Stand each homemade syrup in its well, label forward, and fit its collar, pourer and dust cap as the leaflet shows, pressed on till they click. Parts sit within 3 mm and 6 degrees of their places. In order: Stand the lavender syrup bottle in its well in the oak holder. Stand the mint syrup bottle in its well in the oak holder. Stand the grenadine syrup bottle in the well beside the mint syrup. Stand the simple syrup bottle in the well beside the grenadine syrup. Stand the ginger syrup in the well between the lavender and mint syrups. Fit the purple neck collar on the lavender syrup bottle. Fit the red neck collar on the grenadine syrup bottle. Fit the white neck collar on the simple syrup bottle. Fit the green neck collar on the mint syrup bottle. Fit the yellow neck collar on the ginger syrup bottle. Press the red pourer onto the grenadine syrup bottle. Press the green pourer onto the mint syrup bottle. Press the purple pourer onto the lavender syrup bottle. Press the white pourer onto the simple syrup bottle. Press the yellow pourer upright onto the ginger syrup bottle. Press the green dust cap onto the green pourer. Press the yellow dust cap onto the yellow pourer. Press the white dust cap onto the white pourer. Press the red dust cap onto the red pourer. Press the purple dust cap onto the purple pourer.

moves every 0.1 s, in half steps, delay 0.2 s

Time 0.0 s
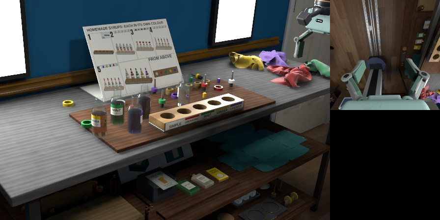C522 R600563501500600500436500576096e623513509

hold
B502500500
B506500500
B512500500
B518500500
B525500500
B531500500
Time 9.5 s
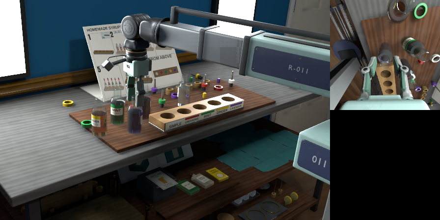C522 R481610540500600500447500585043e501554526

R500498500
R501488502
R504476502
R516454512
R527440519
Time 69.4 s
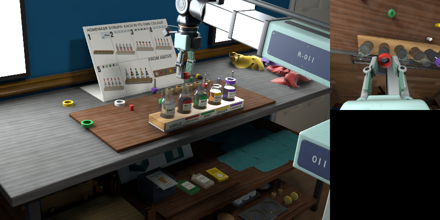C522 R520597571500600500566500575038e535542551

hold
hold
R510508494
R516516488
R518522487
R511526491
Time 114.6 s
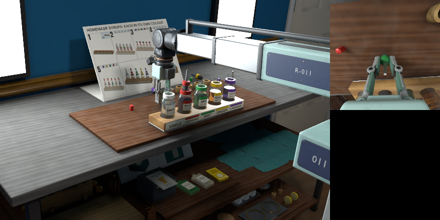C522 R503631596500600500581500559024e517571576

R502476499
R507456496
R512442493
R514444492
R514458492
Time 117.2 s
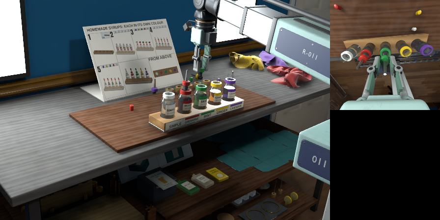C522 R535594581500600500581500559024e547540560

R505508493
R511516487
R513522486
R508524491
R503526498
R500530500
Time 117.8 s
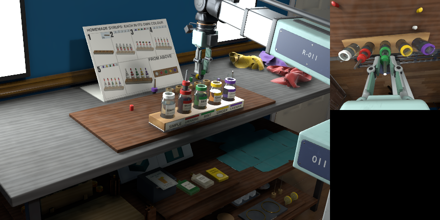C522 R536596580500600500581500559024e548541558

R500530500
R500526500
R500522500
R500518500
R500518500
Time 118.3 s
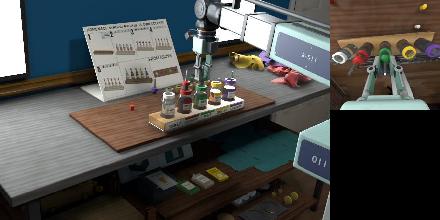C522 R536601579500600500581500559024e549546558

R500514500
R500510500
R500504500
R500498500
R500496500
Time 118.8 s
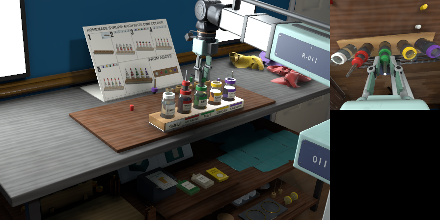C522 R536602579500600500581500559024e549547558

hold
R500494500
hold
hold
hold
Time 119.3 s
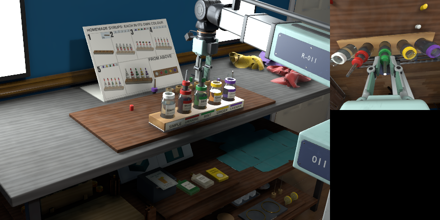C522 R536602579500600500581500559024e549546558

hold
R500496500
R500492500
hold
hold
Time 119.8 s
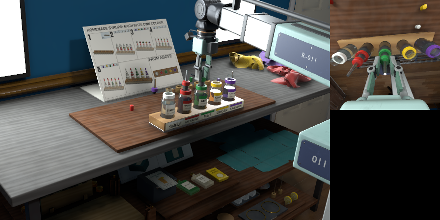C522 R536601579500600500581500559024e549546558

hold
hold
R500504500
R500510500500500500517
hold
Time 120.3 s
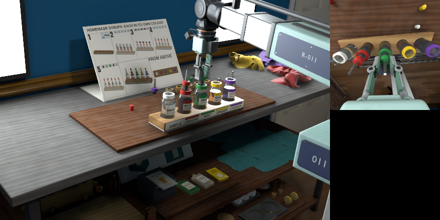C522 R536600579500600500581500559024e549545558

hold
hold
hold
R500502500
R500500500
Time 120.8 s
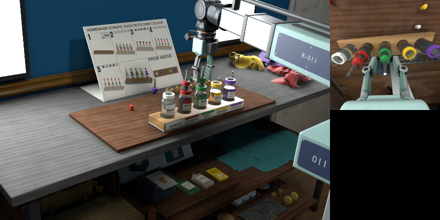C522 R536602579500600500581500559041e549546558

R500486500
R500470500
R500446500
R498432504
R485442522
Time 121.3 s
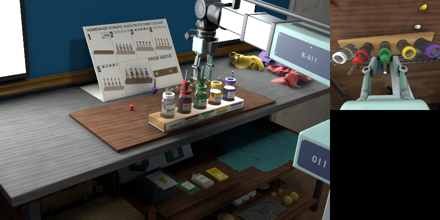C522 R536600580500600500581500559041e549545558

R467464547
R443500577
R426528600500498500500
R417550612
R414562616
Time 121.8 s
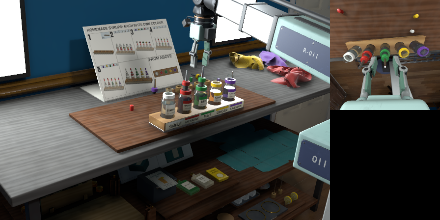C522 R532591585500600500581500559041e545537564

R413566617500498500500
R412568615
R413568617
R414568616501498502500
R419564611
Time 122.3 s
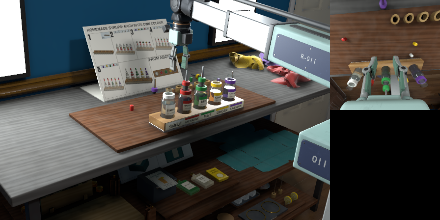C522 R515602609500600500580500560041e528547587

R426560600
R439546579
R457534557
R473520537
R483512523500498500500
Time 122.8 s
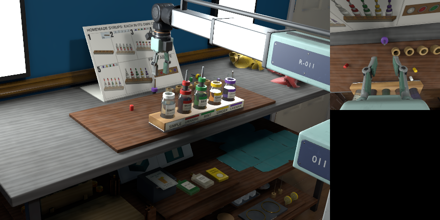C522 R499615630500600500579500561041e512558609

R491506512
hold
hold
hold
R500514500
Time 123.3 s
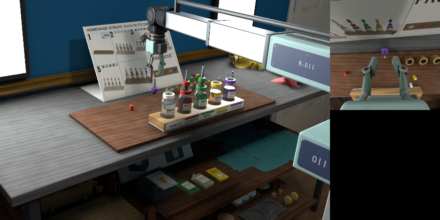C522 R495618635500600500579500561041e508560614

R500530500
R500554500
R498570501
R499568498
R500556500
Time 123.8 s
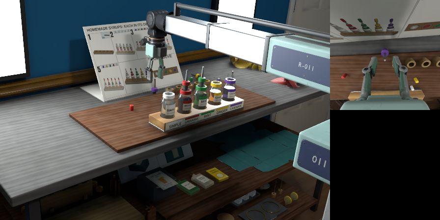C522 R495623635500600500579500561041e508564614

R500540500
R500528500
R500516500
hold
hold
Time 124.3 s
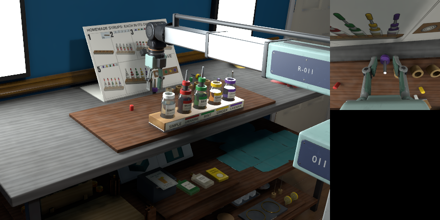C522 R495633635500600500579500561041e508574614

R500500500500500500460
hold
hold
hold
R500498500
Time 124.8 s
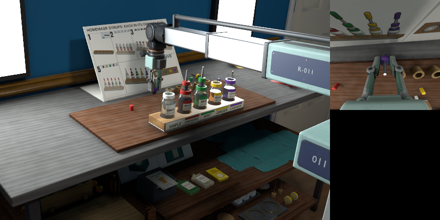C522 R495634635500600500579500561025e508574614

R500488500
R500476500
R500456500
R500442500
R500444500
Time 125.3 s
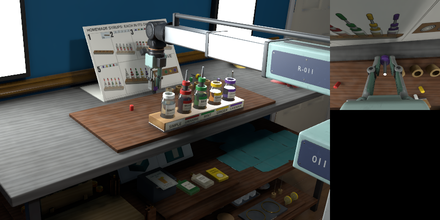C522 R495631635500600500579500561024e508573614

R500458500
hold
R500488500
hold
hold
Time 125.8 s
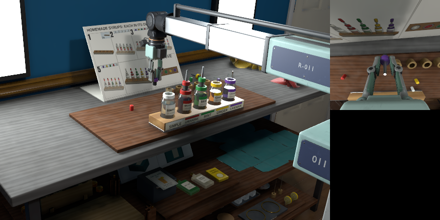C522 R495623635500600500579500561024e508565614

hold
R511496496
R527488487
R557474474
R587460462
R610448451
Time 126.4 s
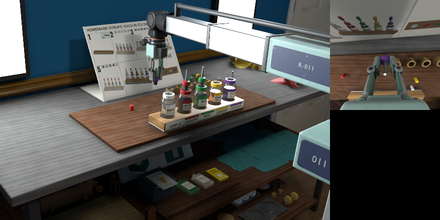C522 R496622635500600500579500561024e509564613

R625442445
R630438442
R635438441
R632438441
R634438440
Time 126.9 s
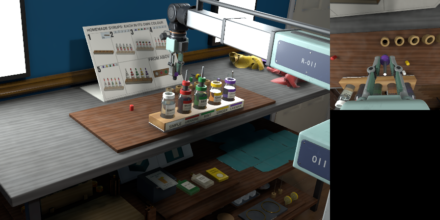C522 R517612625499600500579500561024e529555603

R634438440
R633438442
R627444444
R614452449
R592468459
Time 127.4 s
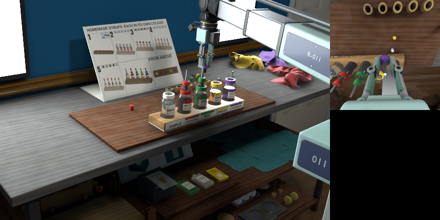C522 R545599613499600500579501561024e554544590

R566484471
R541498483
R524506489
R512508493
R505506497
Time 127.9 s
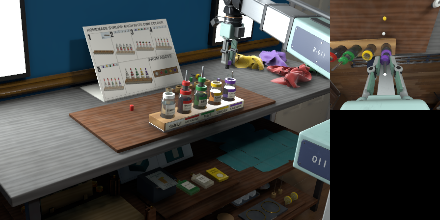C522 R562593605500600500579500561024e570539582

hold
hold
hold
R505506493
R510514485
R510522485
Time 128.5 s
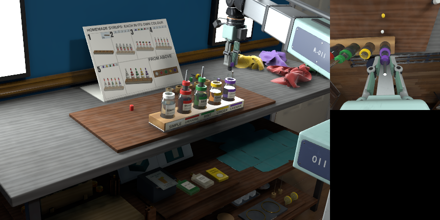C522 R564594604500600500579500561024e572540581

R507524492
R503528498
R500530500
R500530500
R500526500
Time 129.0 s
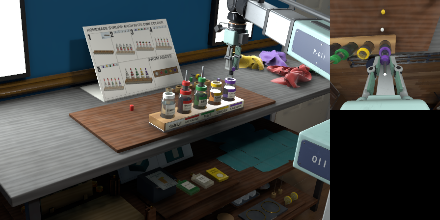C522 R565598603500600500579500561024e573543579

R500522500
R500518500
R500518500
R500514500
R500508500
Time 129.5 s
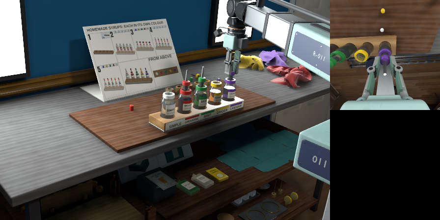C522 R565602603500600500579500561024e573547579

R500504500
R500498500
R500496500
R500494500
hold
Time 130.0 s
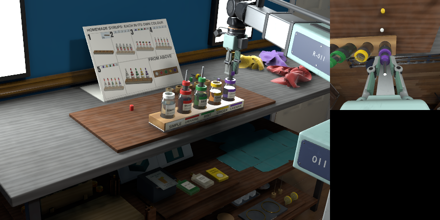C522 R565602603500600500579500561024e573547579

hold
hold
hold
R502502499
R502504499500500500517
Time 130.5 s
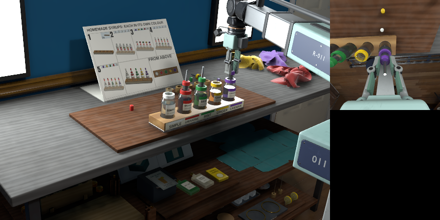C522 R565601603500600500579500561024e573546579

hold
R500502500
hold
hold
hold
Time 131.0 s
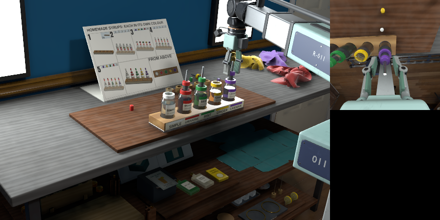C522 R566602602500600500579500561041e573546579

R500498500
R500486500
R500468500
R500444500
R499426503
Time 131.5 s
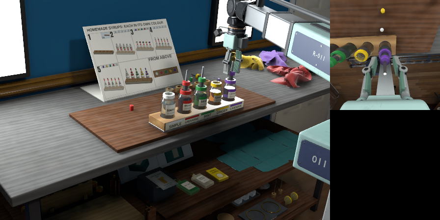C522 R566601603500600500579500561041e573546579

R503416517
R508418539
R517446578
R524482611
R528522634
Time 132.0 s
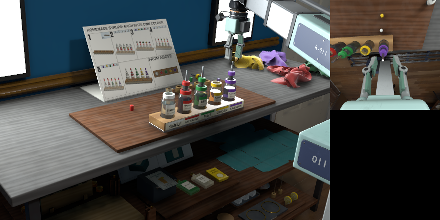C522 R566586606500600500579500561041e573534581

R529550643
R531566643
R530576642
R529580640
R530582637
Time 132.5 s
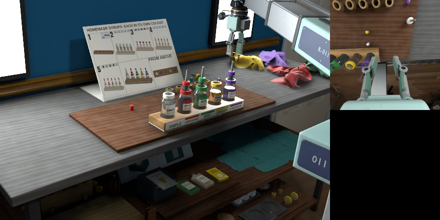C522 R572592633500600499579501561041e577536606

R528580629502498499500
R525576617
R518564589
R511552560
R508538534
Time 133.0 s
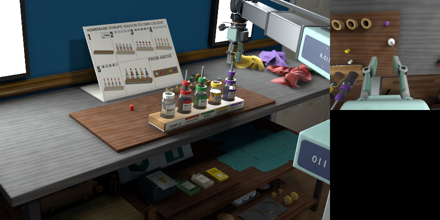C522 R577608659500600499578500562041e581550633

R505526518
R502516508
hold
hold
hold
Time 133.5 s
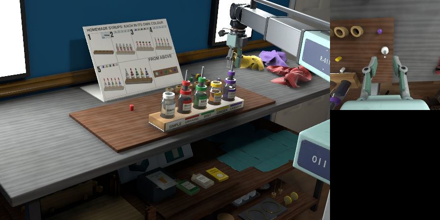C522 R579615665500600500578500562041e583558641

R500514500
R500528500
R500552500
R498568501
R498568501
R500558500
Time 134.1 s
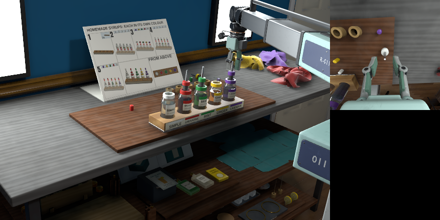C522 R579619665500600500578500562041e583561641

R500540500
R500528500
R500518500
hold
hold
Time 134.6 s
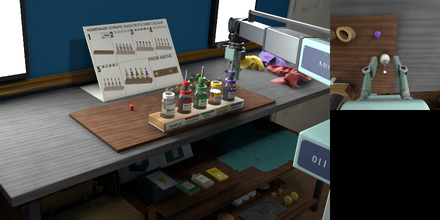C522 R579630665500600500578500562041e583571641

R500500500500500500460
hold
hold
hold
hold
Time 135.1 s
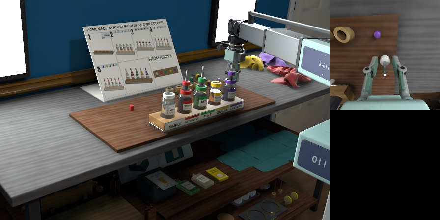C522 R579631665500600500578500562030e583572641

hold
R500498500
R499488498
R497474495
R490454483
R481442471
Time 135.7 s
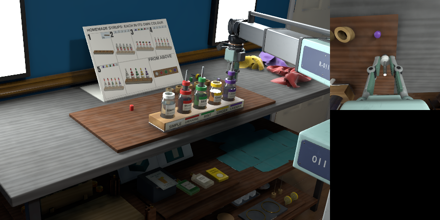C522 R579630665500600500578500562024e583572641

R478446466
R479458468
R485476478
hold
hold
